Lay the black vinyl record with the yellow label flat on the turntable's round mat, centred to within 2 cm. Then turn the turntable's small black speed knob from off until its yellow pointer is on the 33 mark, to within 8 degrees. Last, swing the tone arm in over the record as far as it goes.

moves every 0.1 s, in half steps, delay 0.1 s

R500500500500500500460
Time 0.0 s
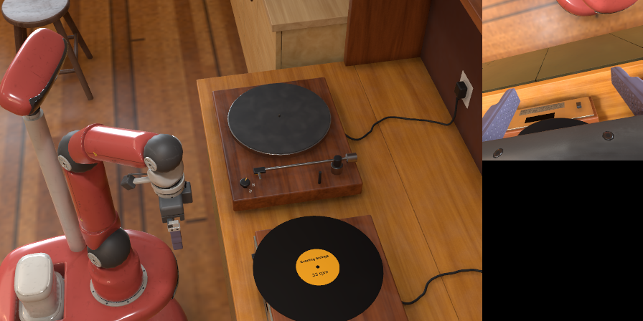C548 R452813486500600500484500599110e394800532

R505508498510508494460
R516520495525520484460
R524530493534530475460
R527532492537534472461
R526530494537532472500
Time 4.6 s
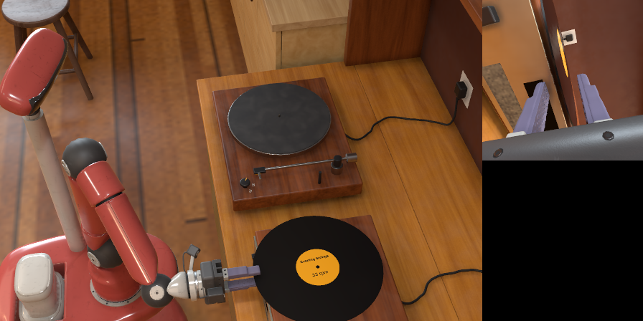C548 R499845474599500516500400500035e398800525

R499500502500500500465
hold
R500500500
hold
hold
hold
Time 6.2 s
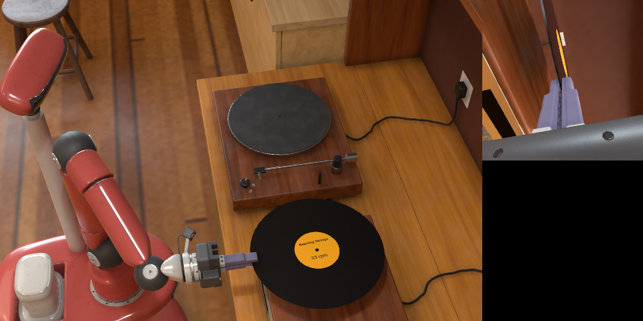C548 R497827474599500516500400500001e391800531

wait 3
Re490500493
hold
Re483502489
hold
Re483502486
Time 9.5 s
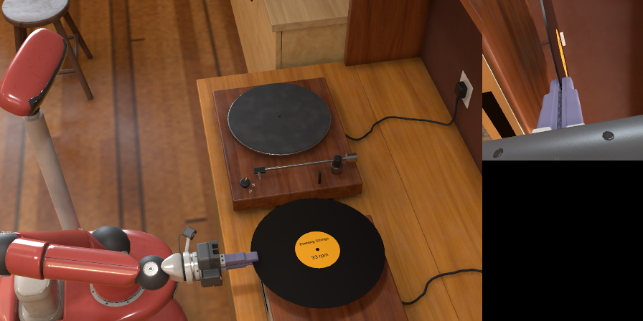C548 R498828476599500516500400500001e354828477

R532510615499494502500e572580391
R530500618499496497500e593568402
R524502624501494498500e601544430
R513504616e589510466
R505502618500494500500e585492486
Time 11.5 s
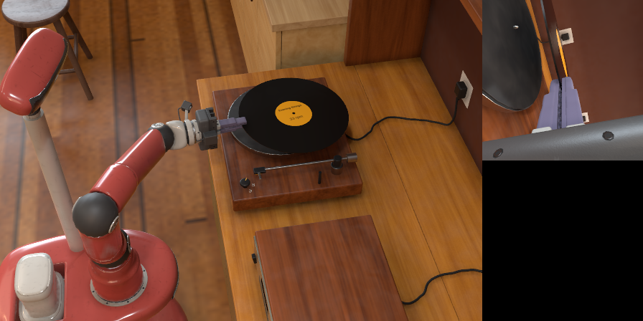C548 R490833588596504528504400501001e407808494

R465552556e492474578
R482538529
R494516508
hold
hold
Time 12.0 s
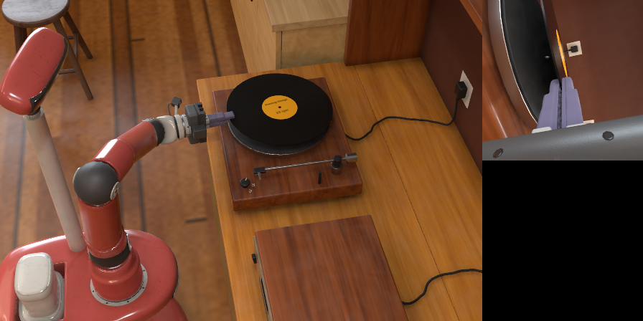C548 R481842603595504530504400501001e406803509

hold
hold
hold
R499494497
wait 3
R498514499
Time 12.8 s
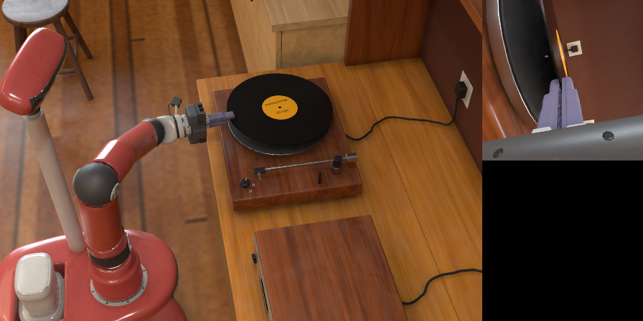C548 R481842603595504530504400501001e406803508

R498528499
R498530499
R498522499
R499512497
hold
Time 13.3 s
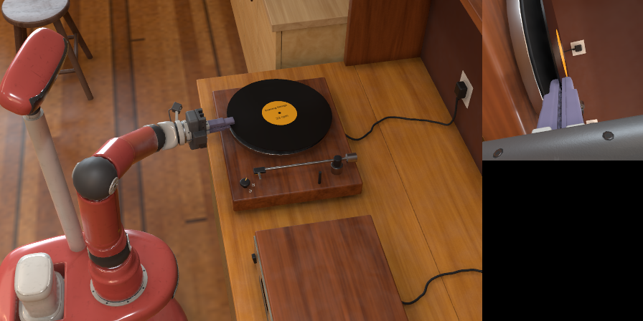C548 R481848603595504530504400501001e405802512

hold
hold
R500498500500500500510
hold
hold
hold
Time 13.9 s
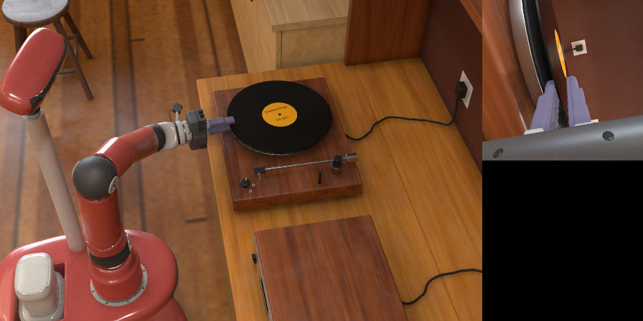C548 R481848603595505530504400501011e405802513

R493498496
R481498492
R473498490
R470498488
R475498491
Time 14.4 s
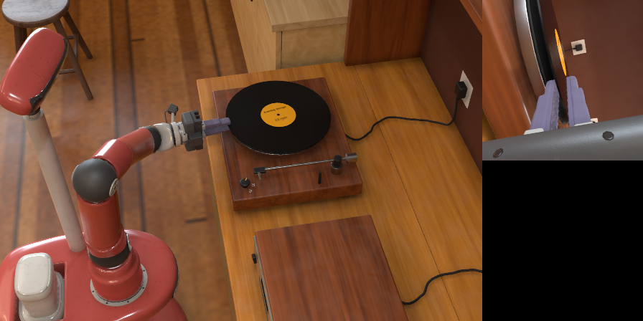C548 R478848602595504530504400501011e405802511

hold
R496500498
hold
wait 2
R495482493513508518530e513508480
R490466485526514537500e520514459
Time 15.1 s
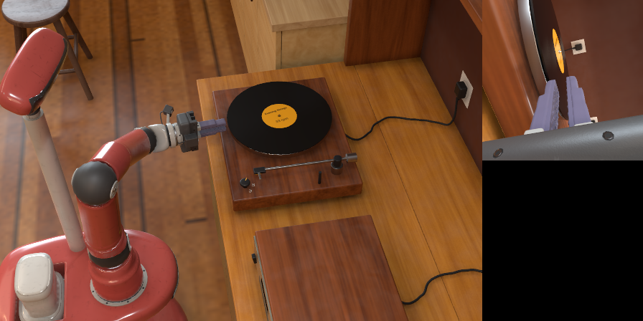C548 R475848601595505529505400501011e406803509

R491464470532516547500e524520443
R500476453532516547500e521526436
R514488432532518547500e523534424
R522496417532518547500e522542417
R525500411532518547500e523548415
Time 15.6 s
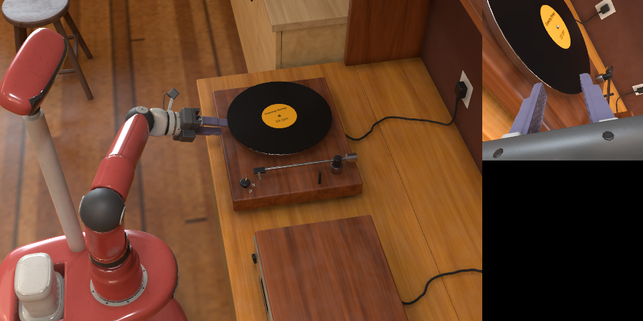C548 R475842592592533521538411474041e411809494

R523500410532518547500e520552420
R521498414532516547500e517554425
R521498414532518547500e516552432
R521498414532518547500e514552440
R520500416530518546500e513550446
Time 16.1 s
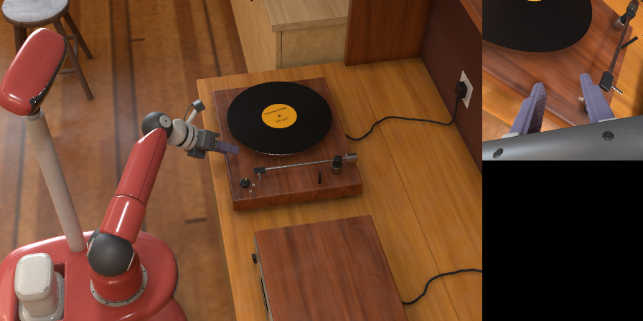C548 R481842568573564523563449442041e416822474

R520508425530516546500e511548454
R521520436530516546500e515546460
R521540457527516542500e519542469
R522554476524514536500
R522554498514508521500
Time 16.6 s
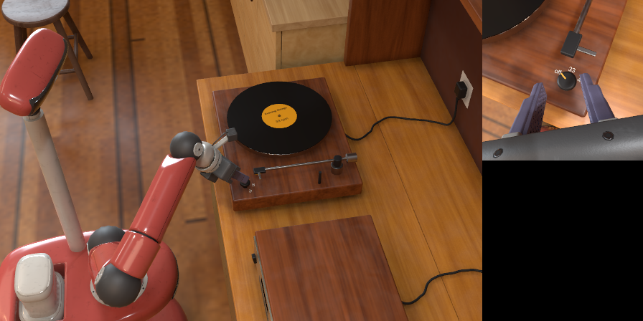C548 R487848552548581534565493425041e420834462

R518542509505504507500
R509524514
hold
hold
hold
hold
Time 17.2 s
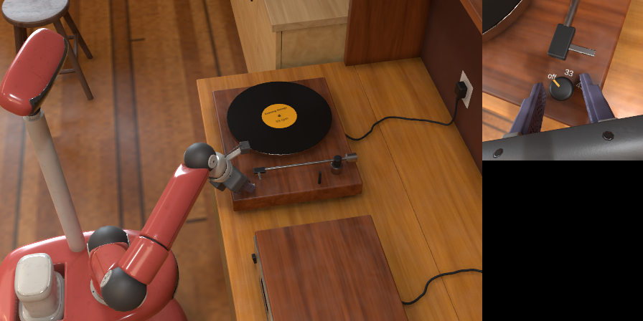C548 R490855553544582536564500423041e423837461

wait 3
R499500502500500500460
R499500502500500500460
R497498501500500500462
R498498499
hold
hold
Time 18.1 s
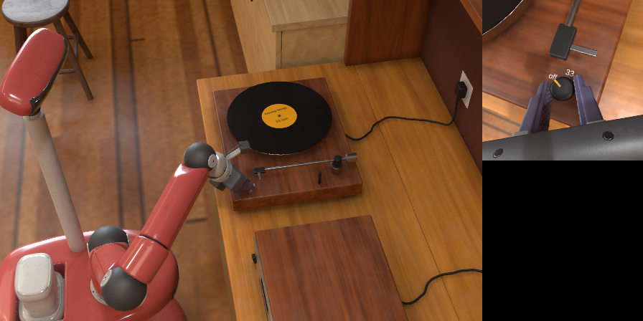C548 R490855553544582536564500423027e423837461

R498498499500510500500
R499498502500526500500
R499498502500538500500e465456527
R499498502498542499500
R497498501498542499500
R497498501498542499500
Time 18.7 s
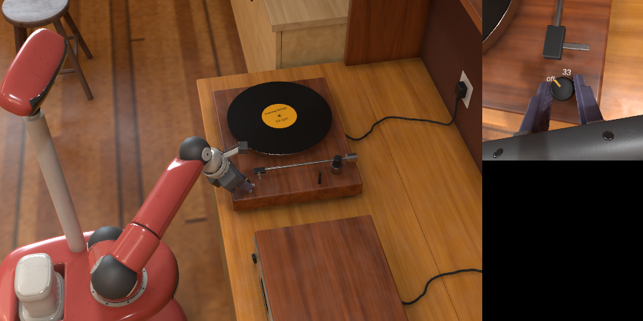C548 R490855553551582526545501410027e417829466

R497498501498540499500e469452545
R497498501498542499500
R497498501498542499500
R497498501498542499500e478458558
R497498501500542500500
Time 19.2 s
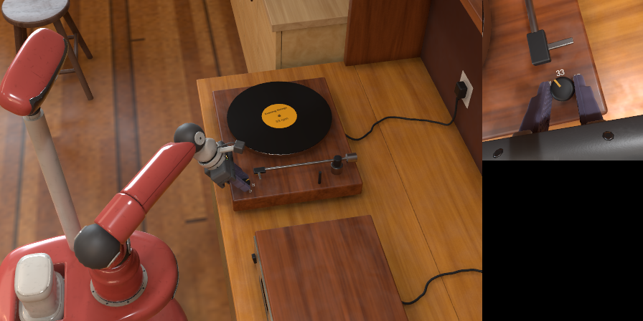C548 R490855553557582505509500400027e408817478

R497498501500542500500
R497498501499542502500
R497498501499542502500
R496498503498532499500
R496498503498516499500
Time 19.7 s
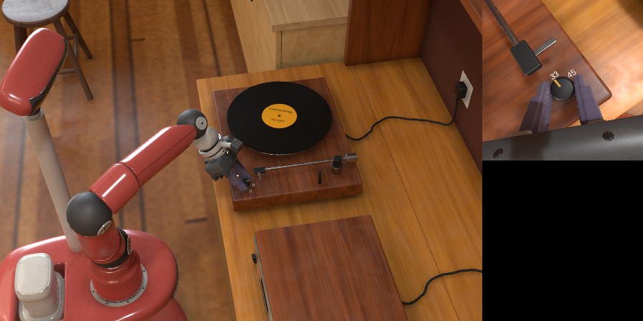C548 R490855552555582484472500404027e404808493

hold
hold
hold
hold
hold
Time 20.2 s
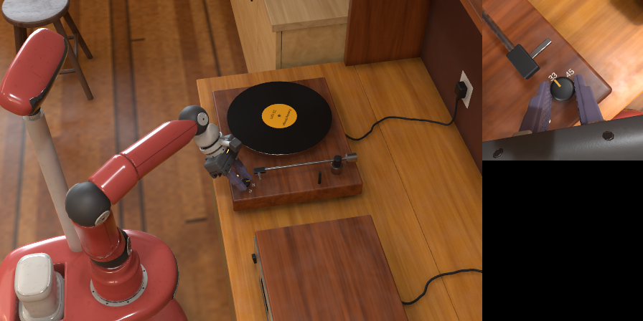C548 R490855552554582480465500406027e403806497

hold
hold
hold
hold
hold
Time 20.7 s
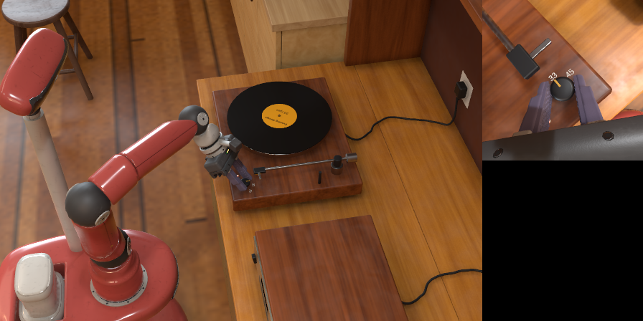C548 R490855552554582480465500406027e403806497

hold
hold
hold
hold
hold
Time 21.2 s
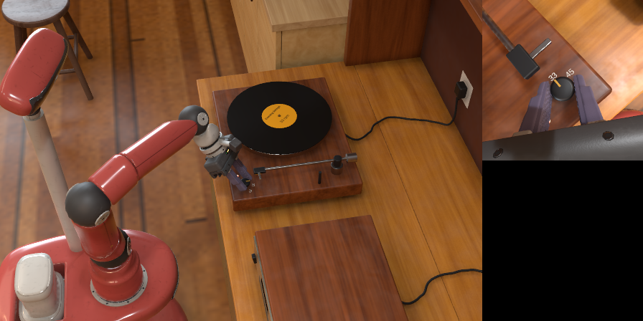C548 R490855552554582480465500407027e403806497

hold
hold
hold
hold
hold
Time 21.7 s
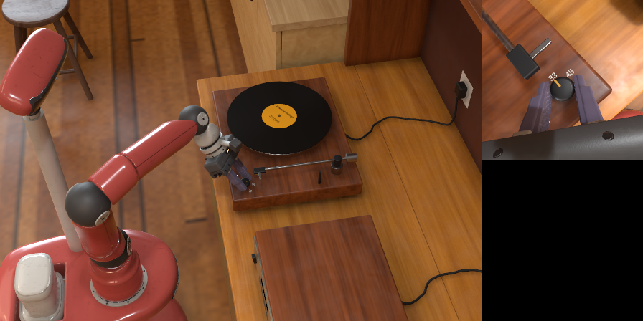C548 R490855552554582480465500407027e403806497

hold
hold
hold
hold
R498498504499500502515
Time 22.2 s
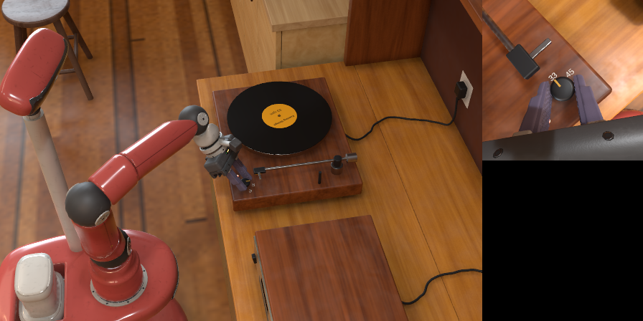C548 R490855552554582480464500407027e403806497

hold
hold
R498498504500498500500
hold
hold
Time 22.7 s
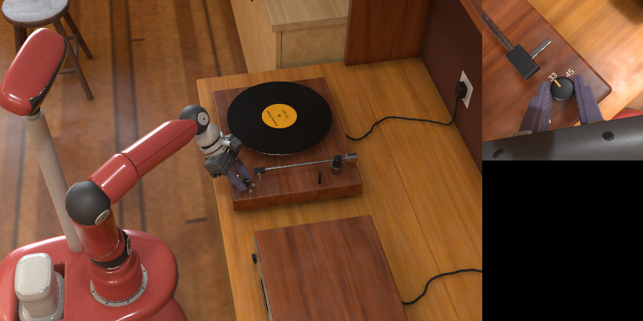C548 R490855552554582479464500407027e403806497

R497498501
R485474503500496500500e506506485
R468438510500490500500e504510475
R478420515500484500500e505508482
R508426518500480500500e510500503
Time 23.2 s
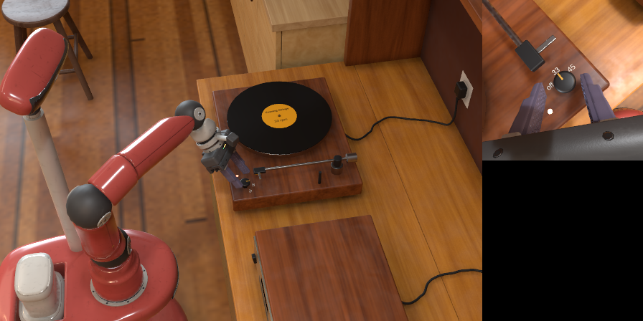C548 R487850554554582481468500405042e403807495

R553450519499478497500e520494522
R586478517499480497500e529490536
R603500515501480498500e534490543
R604510513501480498500e537490545
R579526513499486497500e529494536
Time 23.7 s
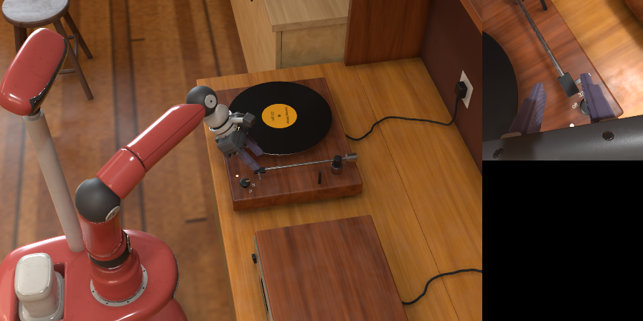C548 R501839558557582491485500401042e409806501

R542550516
R511548531501504498500
R499526552501512498500
R499506561499516497500
R502500551499516497500e490486586
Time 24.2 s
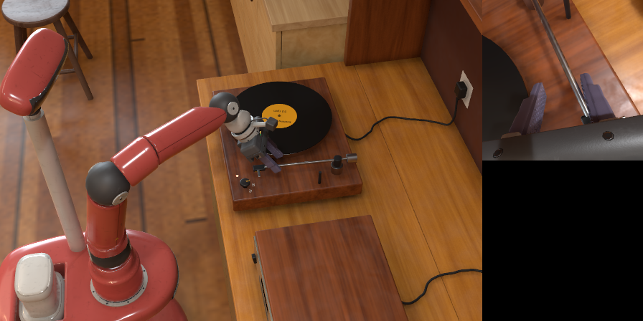C548 R512848565558581492487500401042e412803512

R504496539500516496500e505494559
R506496535502514496500e529502531
R508496540501516498500e558512511
R512500541501516498500e582520503
R514500537499514497500
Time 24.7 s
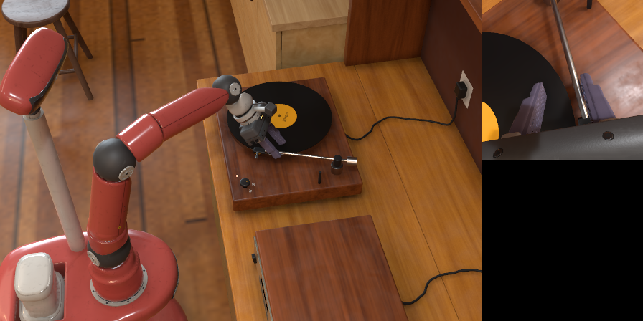C548 R513848577558580484473500404042e417802526

R510500528499512497500
R503498515
hold
hold
hold
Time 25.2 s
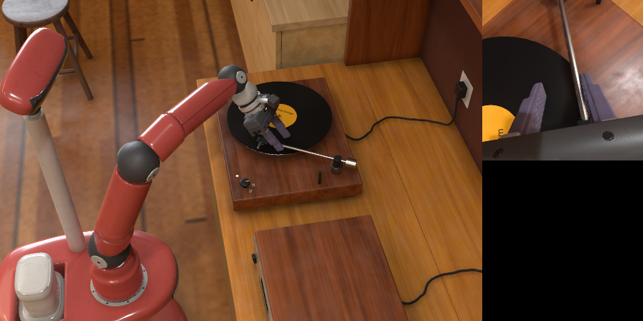C548 R516848583557579478464500407043e428805527

hold
hold
hold
hold
hold
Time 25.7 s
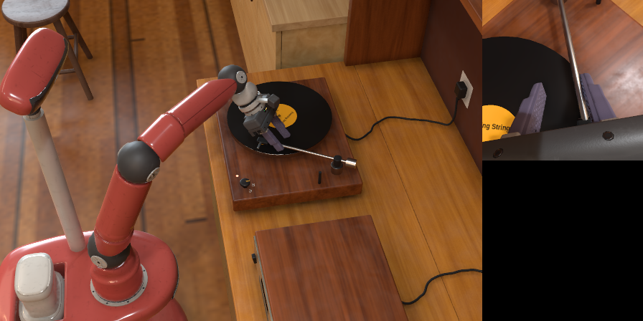C548 R516848583557579478464500407043e428806528

hold
hold
hold
hold
hold
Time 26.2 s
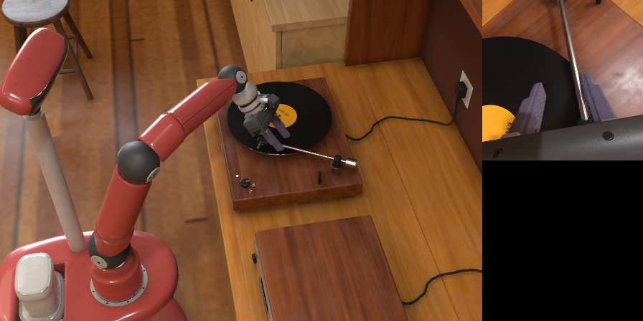C548 R516848583557579478464499407043e428806528

hold
hold
hold
hold
hold
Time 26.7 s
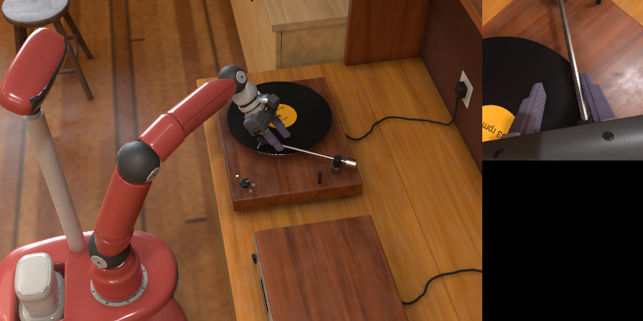C548 R516848583557579478464499407043e428806528

hold
hold
hold
hold
hold
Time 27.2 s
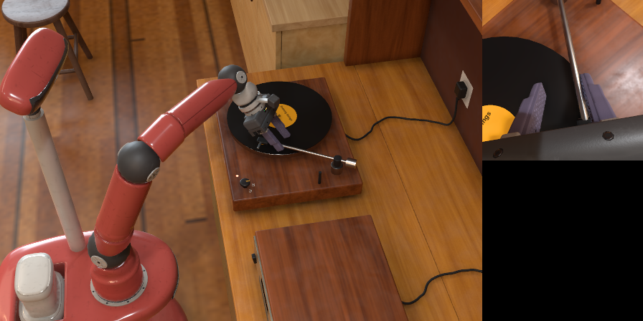C548 R516848583557579478464499407043e428806528

hold
hold
hold
R493472501500498500527
R484446500502496501500
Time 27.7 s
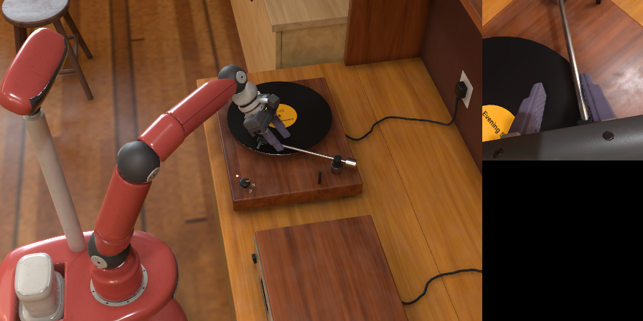C548 R516848583557579478464499407043e428806528

R461426504502494501500
R443426506503492504500e448484508
R432426509502492505500e441484514
R432428509502492505500
R432430509500490504500e455490508
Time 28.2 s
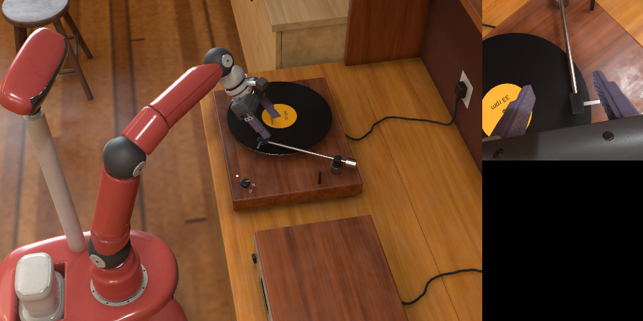C548 R508834584557580481469500405070e418803529

R434434508501490503500e471494498
R458456502
R483482498
hold
hold
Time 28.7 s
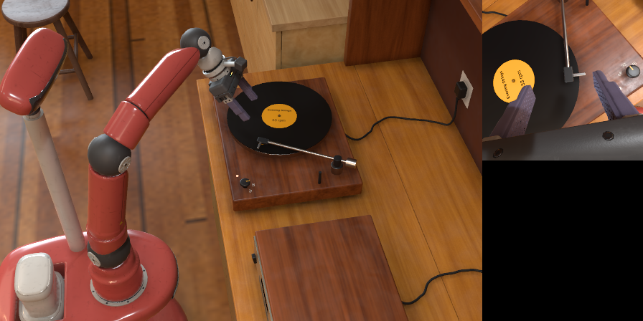C548 R494820586556582485475500403070e411801530

hold
hold
R498500495
hold
hold
